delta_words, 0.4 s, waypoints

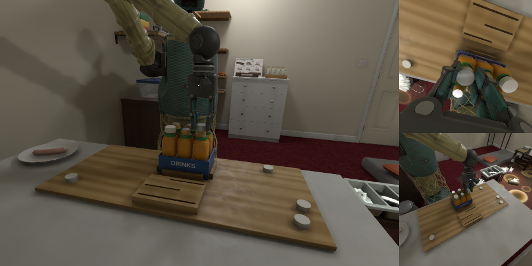R 13 175 619, 0 100 0, -97 0 23, 32. Camera 373, 1 32 95, 100 -3 0

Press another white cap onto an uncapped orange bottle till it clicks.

R down 26 tipaway 0 close 32
